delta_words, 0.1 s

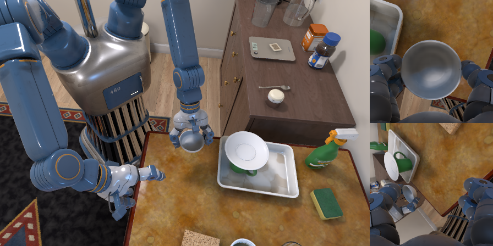R -75 596 225, 63 76 16, -71 65 -27, 87, tips 0 -55 116, 15 54 118, -16 54 117. L 61 679 421, 11 92 -38, -97 2 -23, 76, tips 0 50 116, 15 -49 118, -16 -49 118. Camera 1568, 5 81 58, 100 -6 0

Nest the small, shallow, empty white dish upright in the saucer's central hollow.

R right 0 open 1t500500500i500500500m500500500 L right 47 up 10 near 4 ccw 3 close 15t500494500i500506500m500505500
